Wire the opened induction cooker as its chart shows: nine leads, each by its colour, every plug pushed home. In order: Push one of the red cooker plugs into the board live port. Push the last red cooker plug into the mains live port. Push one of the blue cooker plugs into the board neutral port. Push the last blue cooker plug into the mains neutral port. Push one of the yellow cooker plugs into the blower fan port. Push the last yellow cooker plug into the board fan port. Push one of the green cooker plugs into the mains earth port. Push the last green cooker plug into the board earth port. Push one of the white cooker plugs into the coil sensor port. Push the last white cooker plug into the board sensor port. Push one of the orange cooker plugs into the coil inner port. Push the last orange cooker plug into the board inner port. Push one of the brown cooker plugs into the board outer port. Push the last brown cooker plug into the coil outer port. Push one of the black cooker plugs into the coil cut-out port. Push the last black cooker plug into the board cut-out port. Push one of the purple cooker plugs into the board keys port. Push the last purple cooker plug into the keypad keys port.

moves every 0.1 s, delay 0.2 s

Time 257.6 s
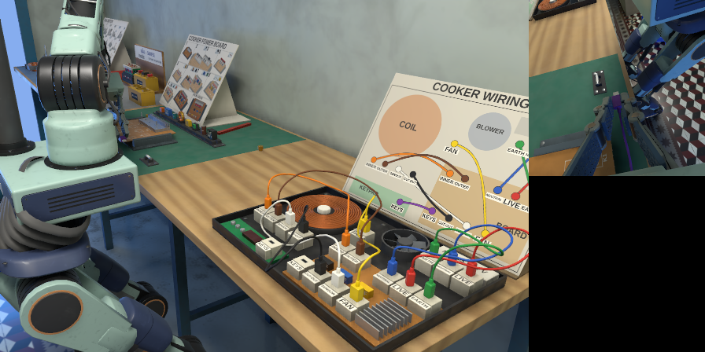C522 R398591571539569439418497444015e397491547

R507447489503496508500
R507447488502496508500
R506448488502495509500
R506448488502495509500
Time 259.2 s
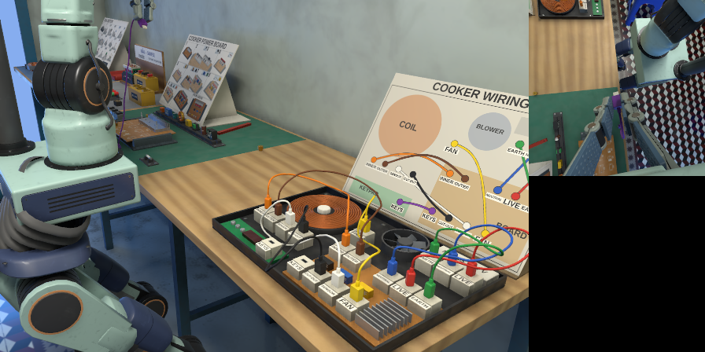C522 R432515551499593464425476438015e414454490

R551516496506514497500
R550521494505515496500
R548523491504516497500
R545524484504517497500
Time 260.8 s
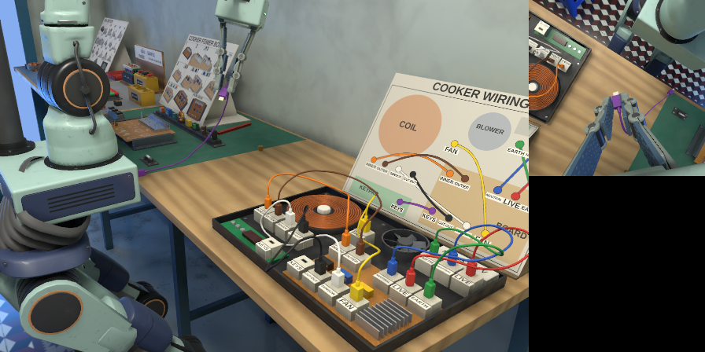C522 R478549497473595483405477524015e419453479

R497515449501513503500
R500515449502513501500
R502515449503514499500
R505515449504514497500
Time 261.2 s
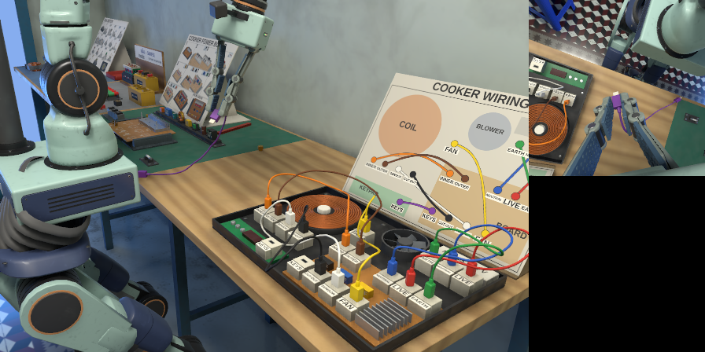C522 R477556474467594492413472541015e420453476

R507515449506514495500
R510514452507514493500e514503491
R513513455507514491500
R516512460507513489500
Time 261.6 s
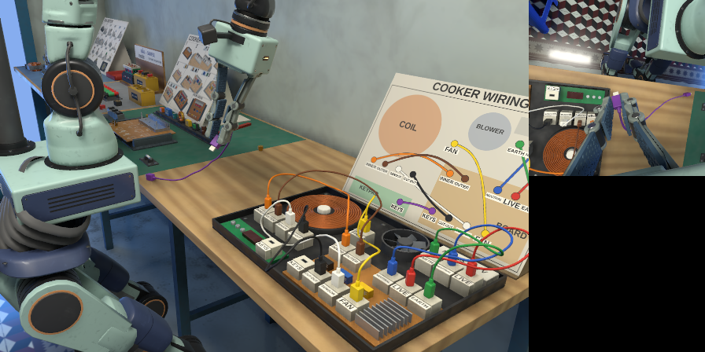C522 R480562453472596509422472556015e426454473

R517511465507512488500
R518509469506511486500
R520508472506510485500
R520508474506509485500
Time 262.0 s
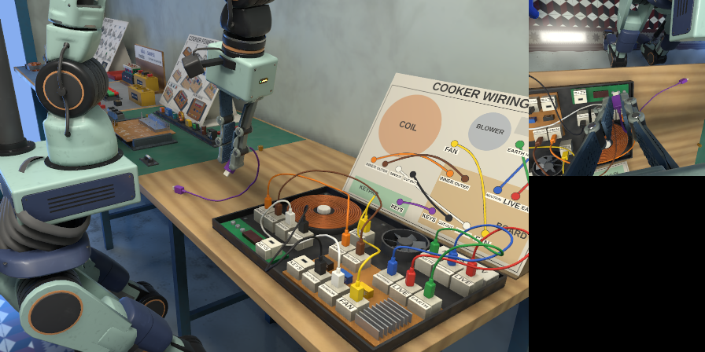C522 R487567437492597523429478567015e433456469

R521509476507509485500
R521509477506508484500
R522511477506508483500
R522514477505508483500
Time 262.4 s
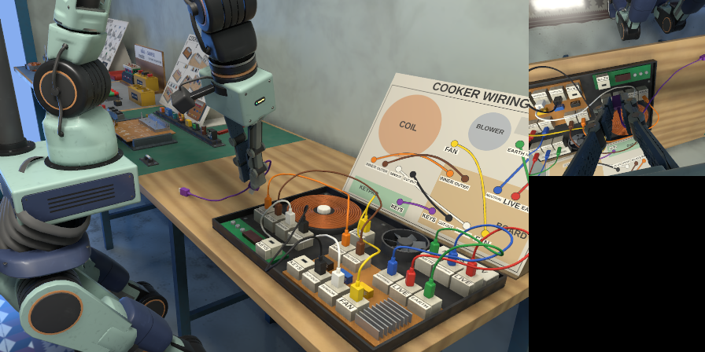C522 R496571426517593533435485574015e439459463

R523517477505508483500
R522523481505507484500
R521529484504506485500
R517531491502505489500
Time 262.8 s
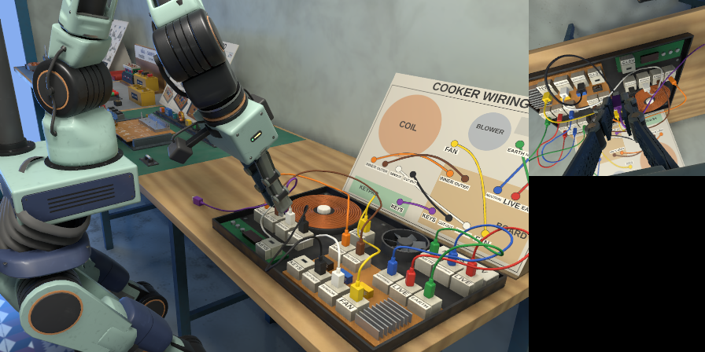C522 R505579417542583537441494580015e447465452

R511529497500503493500
R506523502
R503515504
R501508503500500500500
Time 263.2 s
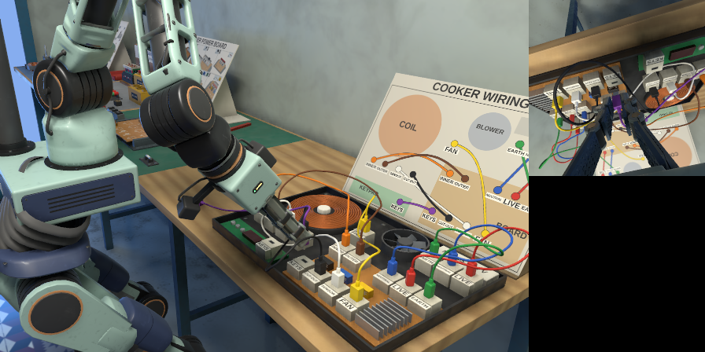C522 R511591414553576537444499583015e454471443

hold
hold
hold
hold
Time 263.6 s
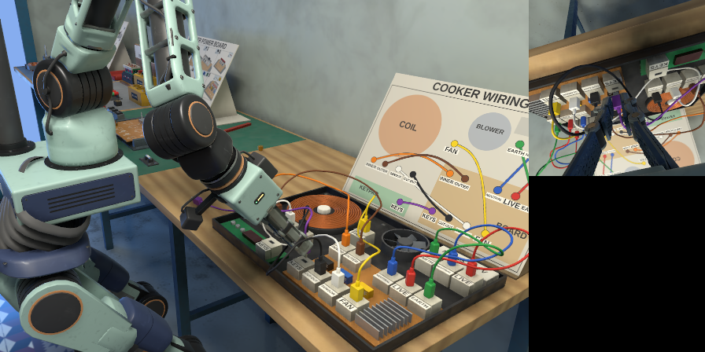C522 R511593415553576536444499583015e455472443

hold
hold
hold
hold
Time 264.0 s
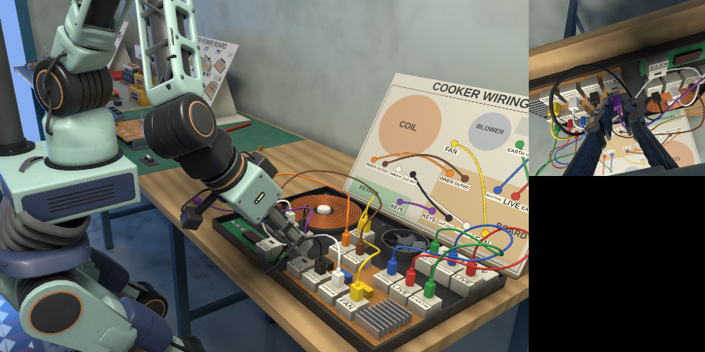C522 R511593415553577537444499583015e455472443

hold
hold
hold
hold
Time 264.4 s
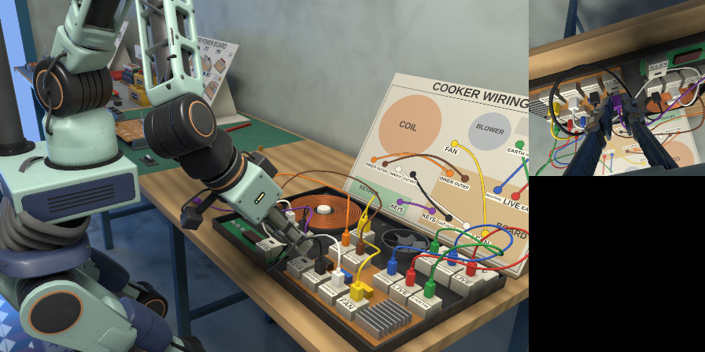C522 R511593415553576537444499583015e455472443

hold
hold
hold
hold
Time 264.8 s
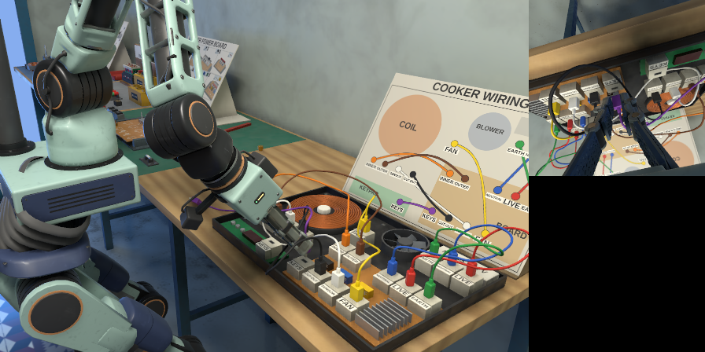C522 R511593415553576537444499583015e455472443

hold
hold
hold
hold
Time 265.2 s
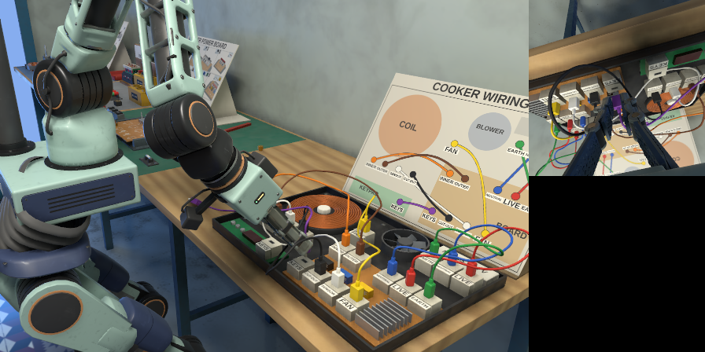C522 R511593415553576537444499583015e455472443

hold
hold
hold
hold
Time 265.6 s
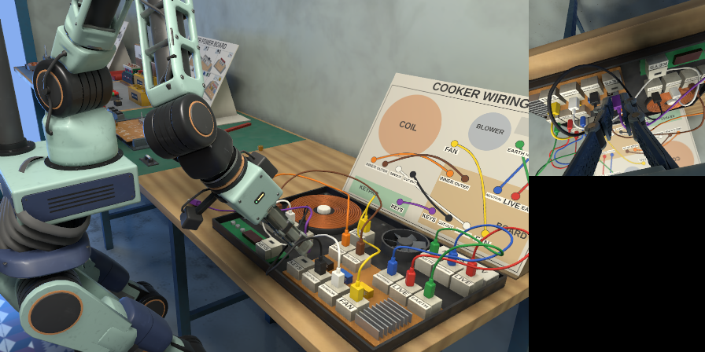C522 R511593415553576537444499583015e455472443

hold
hold
hold
hold
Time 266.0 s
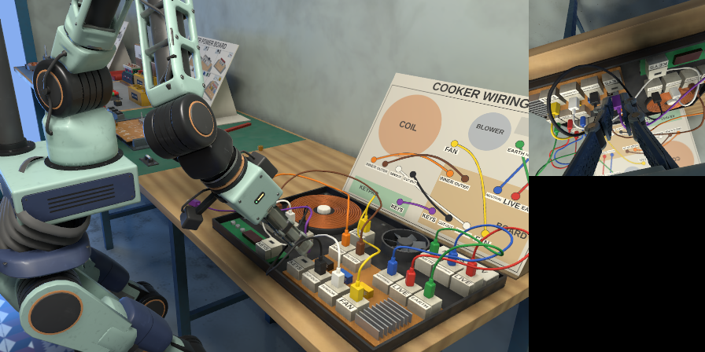C522 R511593415553576537444499583015e455472443

hold
hold
hold
R500501500
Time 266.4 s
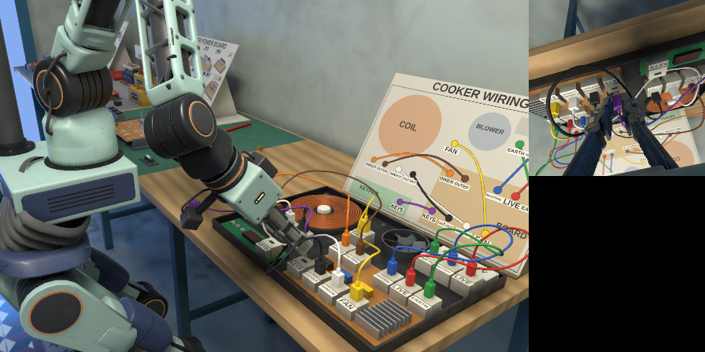C522 R511593415553576537444499583015e455472443

R500503500
R501505500500501499500
R501505500
R500505500500500500500
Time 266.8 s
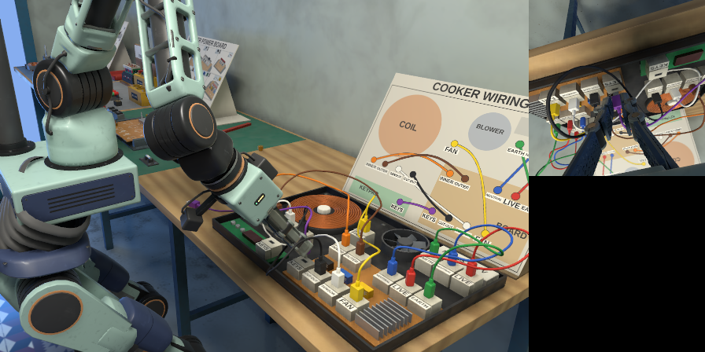C522 R511594415554576536445499583015e455473442

R500504500
R500505500
R500507501
R500509500
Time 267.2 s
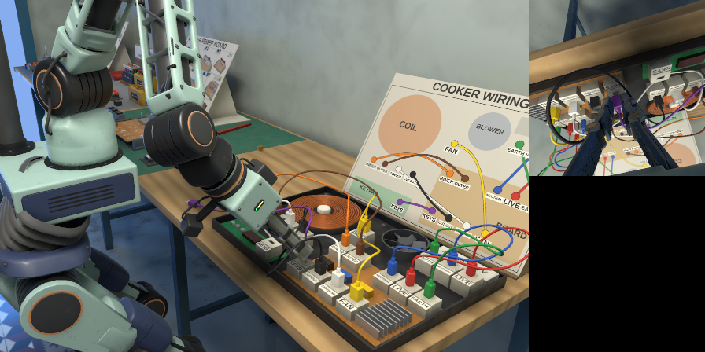C522 R511596415554576536445499583015e456474441

R501512500
R501513500
R501510500
R501508500
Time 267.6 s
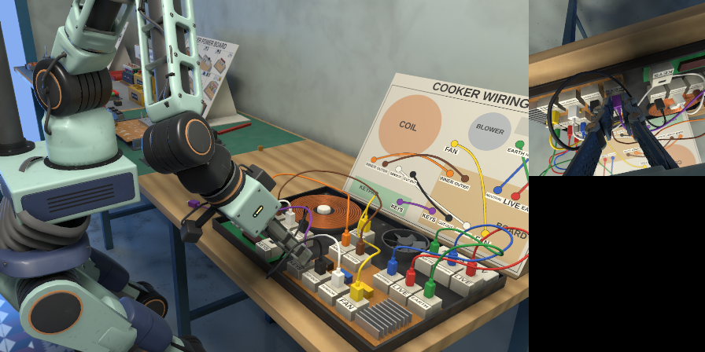C522 R511598415555575537445499583015e457475439

R501504500
R501499500
hold
R500499500
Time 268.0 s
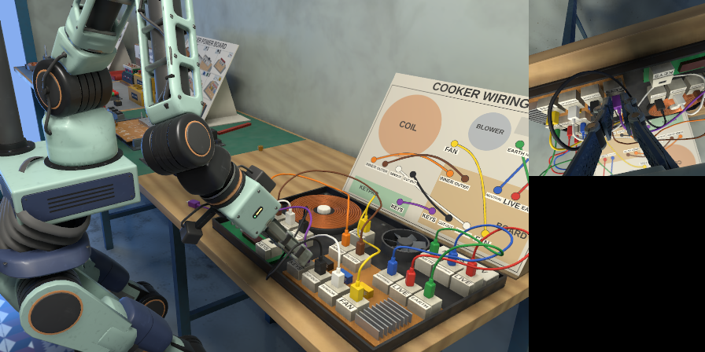C522 R511598415554576537445499583015e457475440

R500499500
hold
R500499500500500500510
hold
hold
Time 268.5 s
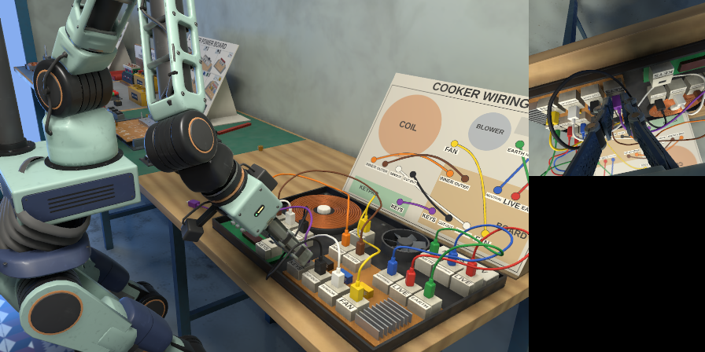C522 R511598415553576536445499583015e457474441

hold
R499499499
R495492497500501500500
R489484493500502501500
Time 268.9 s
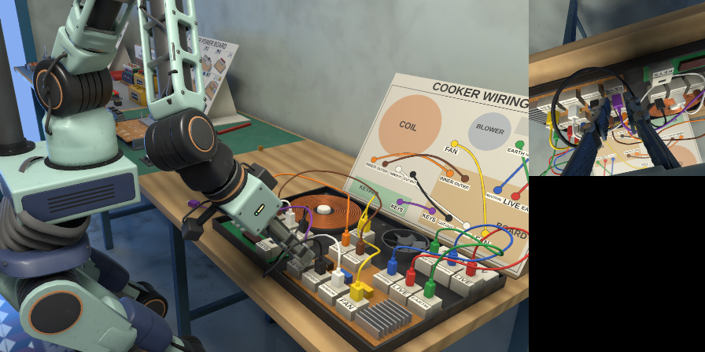C522 R511597415553576536445499583025e457474441

R484475490499505502500
R480470488498508504500
R477468491499511507500
R475469494501513510500
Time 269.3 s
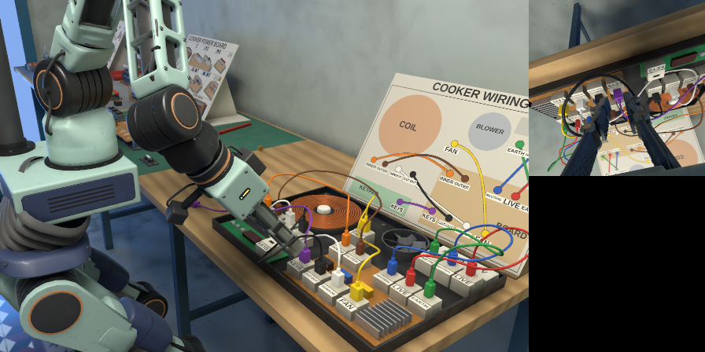C522 R505588411554579531451499587025e449467446

R475475500503513512500
R475481504505512514500
R477485508506511514500
R479488511506510514500
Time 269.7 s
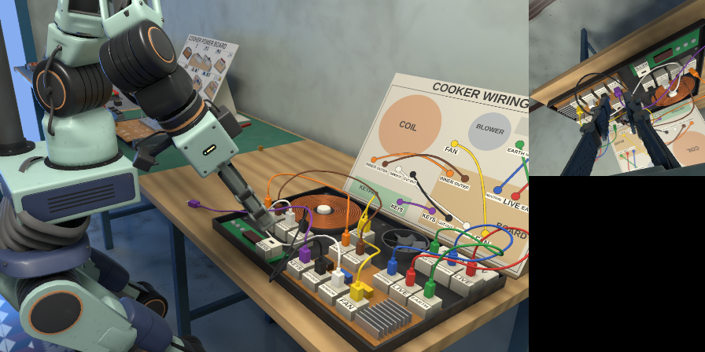C522 R494576410545586524470489595025e437459456

R481492514506510515500
R484496517505510516500
R488500520504509516500
R491503523504509516500
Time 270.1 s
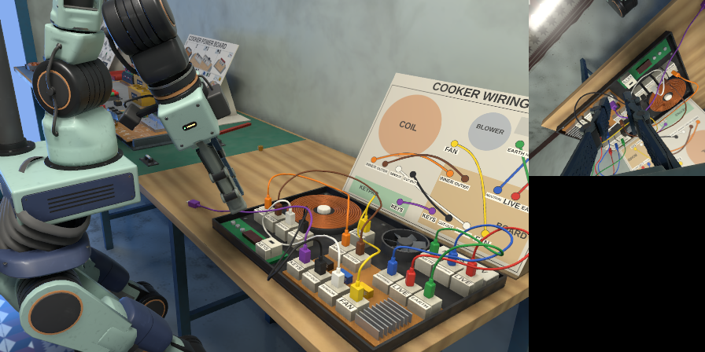C522 R485572416529592525489478597025e431456462

R493506525504510516500
R494507526503510516500
R496508528503509516500
R497509530503509516500
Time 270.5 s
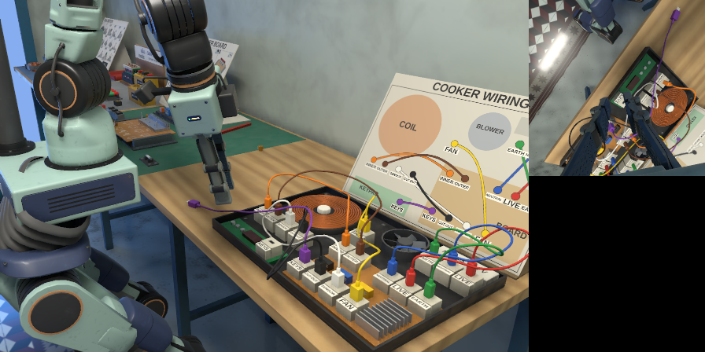C522 R482574426511596526509473596025e431456466

R497508531502509515500
R496507532502510515500e515504512
R496507533501510516500e517505513
R496506534501510516500
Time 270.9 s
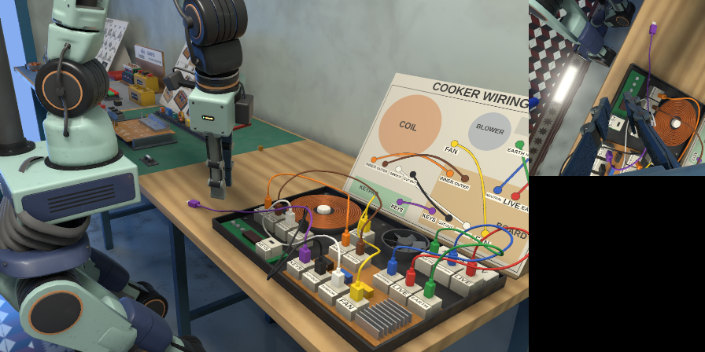C522 R480578439492596528529475593025e436457470

R496504534501510515500
R495504535500510515500
R495504536500510515500
R495505535500510515500
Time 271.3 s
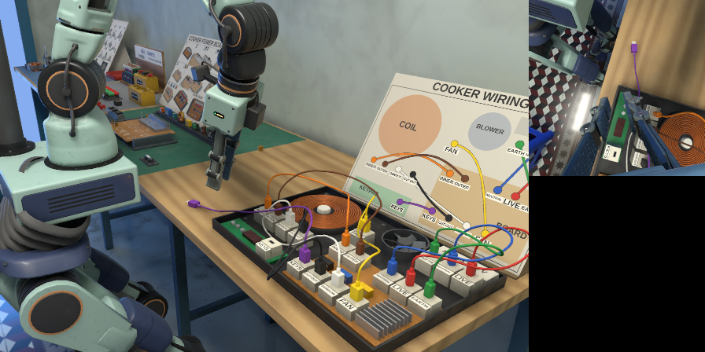C522 R478580454474592530547484587025e442459475

R495508534500510515500
R495514532501510513500
R495519526501508510500
R495522519501506507500
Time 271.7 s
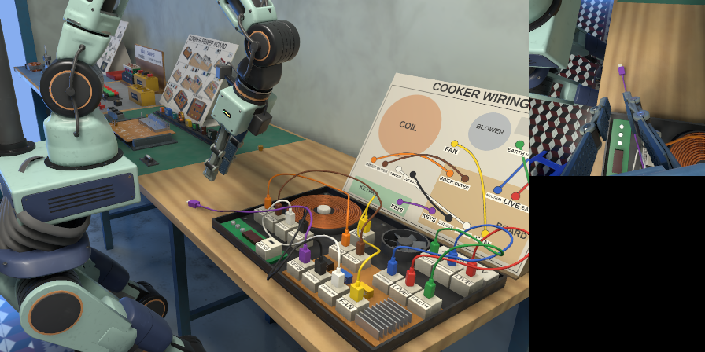C522 R475584469460585534562497579025e451463481

R496519510501503503500
R497514504501501501500
R499507501
hold
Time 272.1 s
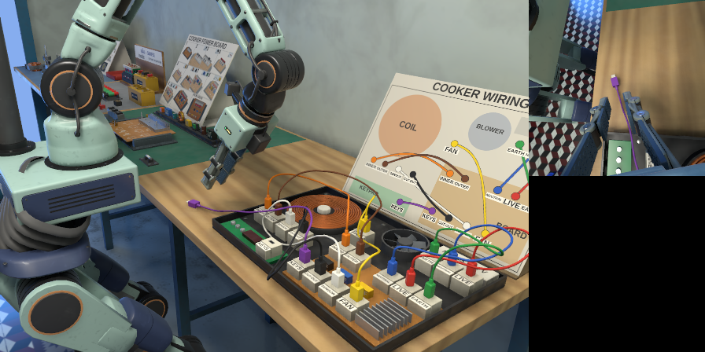C522 R473592474456581537566501575025e458468483

R500500500
hold
R499501501
R495503504502499502500
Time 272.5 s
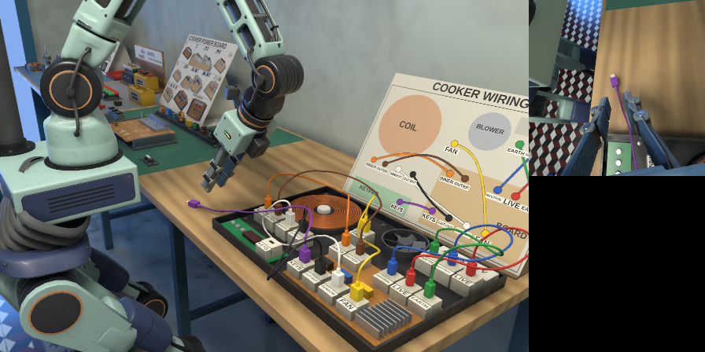C522 R473592474456581538566501575025e459468483

R491505508504499505500
R488507511506498508500
R485510513507497508500
R485516513507497508500
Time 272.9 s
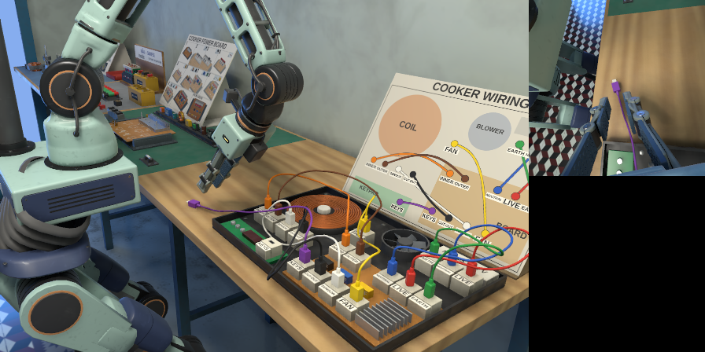C522 R470594478450576541564501577025e463471483

R485520512507498508500
R489521509505499506500
R493520505503499504500
R497515503
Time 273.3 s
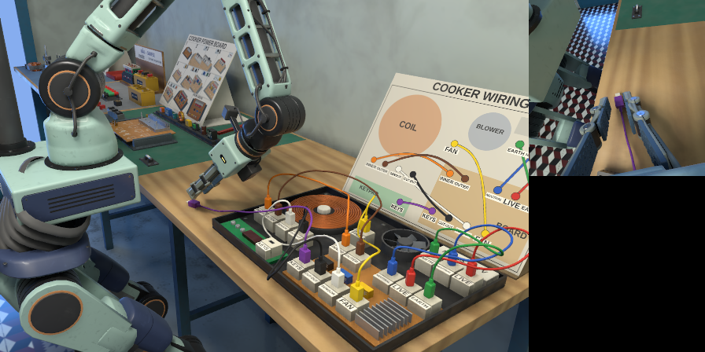C522 R464602482440566546562501579025e473480483

R499511501
R500505500
hold
hold
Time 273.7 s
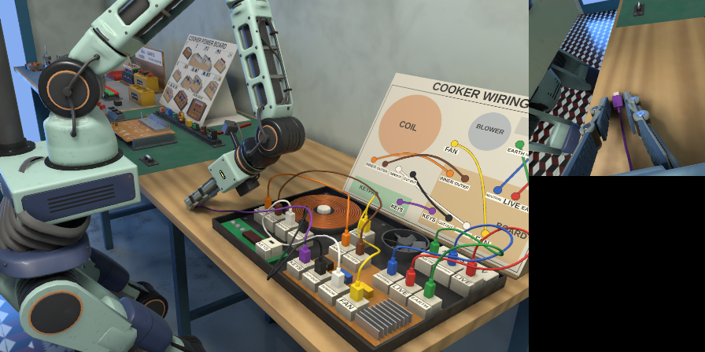C522 R463607483439564546561501579025e477485483

hold
R500500500500500500475
hold
hold
hold
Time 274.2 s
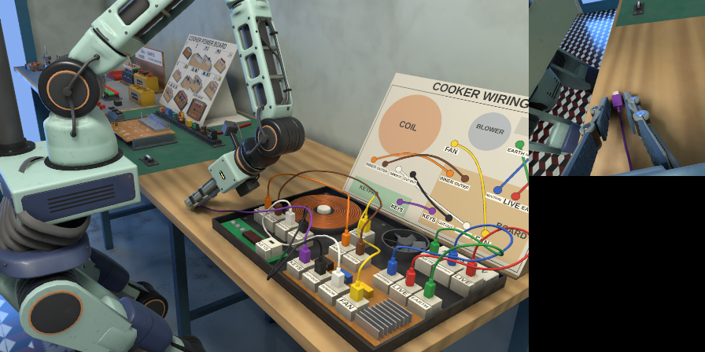C522 R463607483439564546561501579022e477485483

hold
hold
R500498499
R501490497500499499500
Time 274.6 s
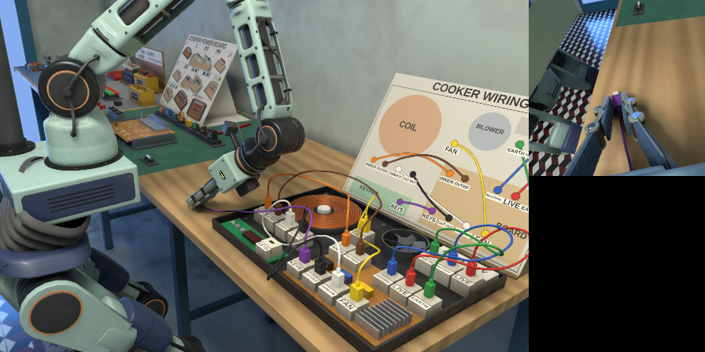C522 R463607483439564546561501579015e477485483

R502481494500498497500
R504475487499495494500e478477501
R506473479499493490500e473474499
R508475472500491487500
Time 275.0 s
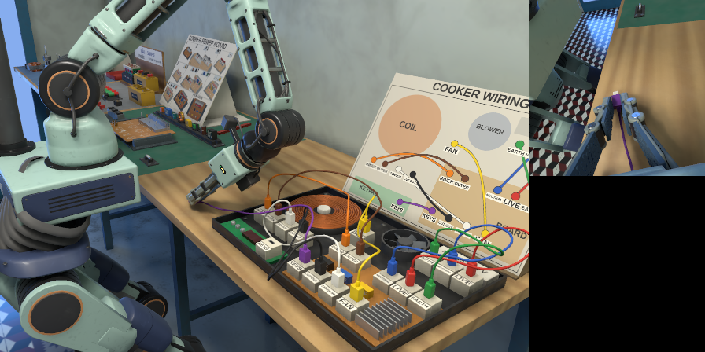C522 R464601481440567545559499581015e471478483

R509479467500490486500
R510483465500489485500
R510486465500489484500
R510488464500490484500
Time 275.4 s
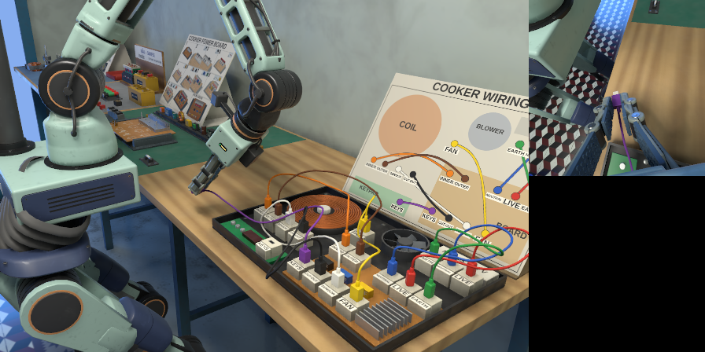C522 R468591469450578537547488588015e459468478

R510490464499490484500
R509492464499490484500
R508494464499490483500
R508496463499490484500
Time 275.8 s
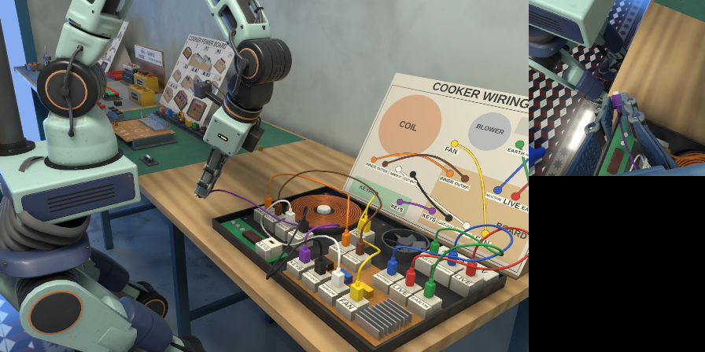C522 R472586453465588531528479593015e449462473

R507497464499490484500
R507499464498490484500
R506500465498490483500
R506500467499490483500
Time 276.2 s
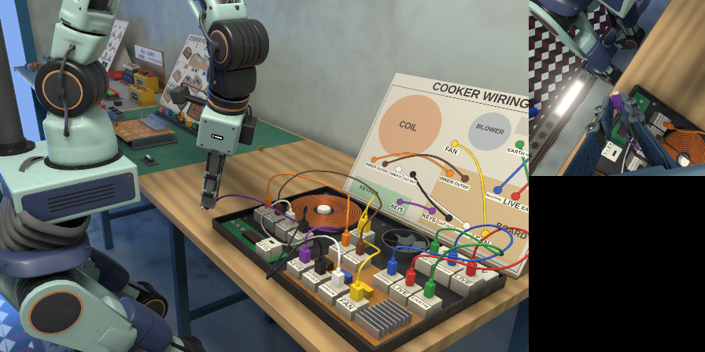C522 R476585437483595527508474596015e443459467

R506500470499490484500
R507499475499490484500
R508497480499491483500
R509496485499491482500
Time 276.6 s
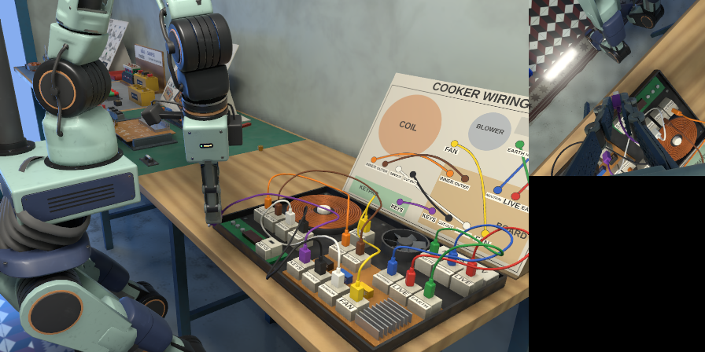C522 R478585424503597525487475596015e439459461

R510494490499491483500
R510493497499491483500
R511492503500491483500
R511491508500491483500
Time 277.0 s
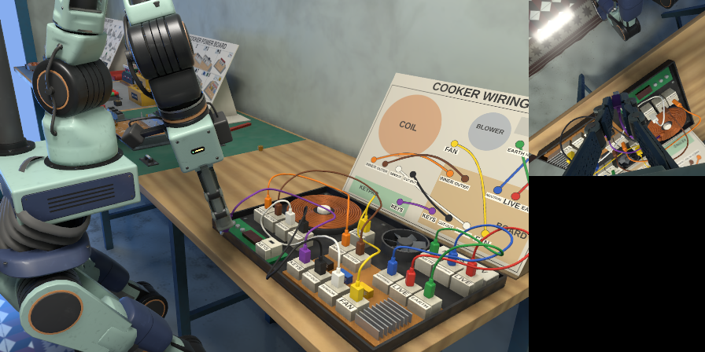C522 R483583418524593527469482593015e435458458

R512491512500491483500
R512494513500491482500
R512502513501491483500
R512518510501494488500
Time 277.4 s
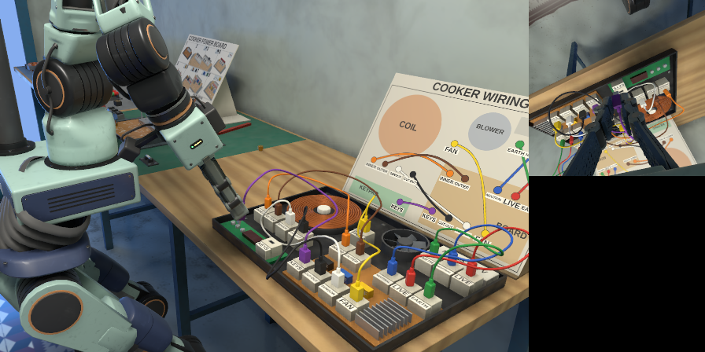C522 R488579422543584531453492588015e431457456

R511531509501496493500
R513531509500498497500
R515523510
R514513510
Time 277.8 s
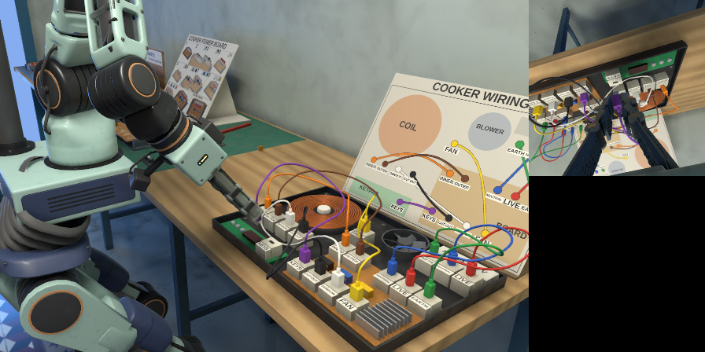C522 R493588427553576537445498583015e441463448

R510506507
R505502504500500499500
hold
hold
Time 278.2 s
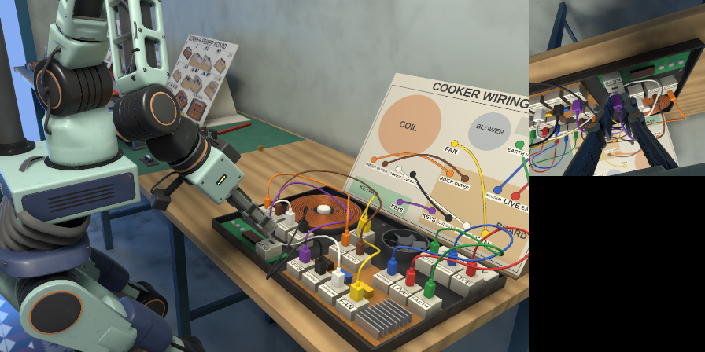C522 R498593430553576537444499583015e444464447

hold
R499503499
R499506499
R500506500
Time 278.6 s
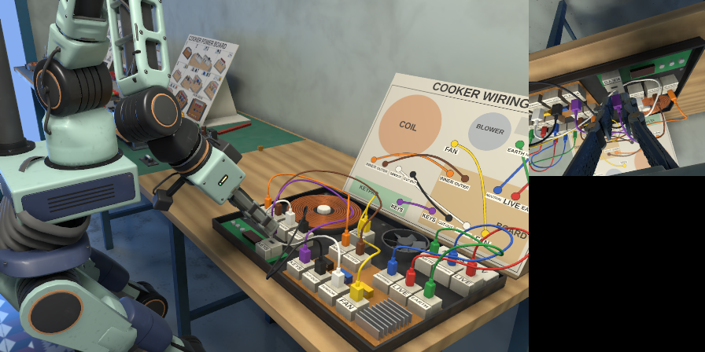C522 R498594431554576537445499583015e444465447

R500504500500500501500
R500504500
R500505500
R500507500
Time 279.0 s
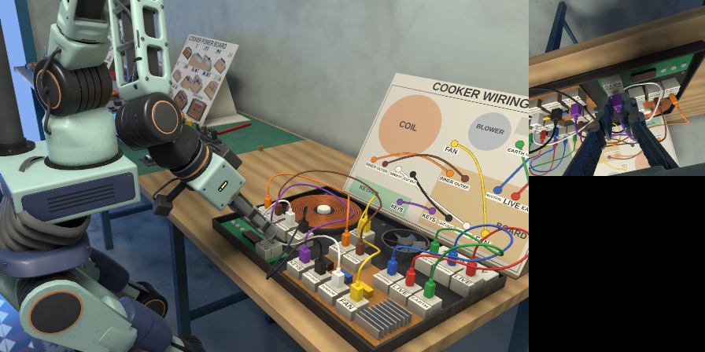C522 R498596431553576537444499583015e446466446

R500509500
R500511500
R500512500
R499509500
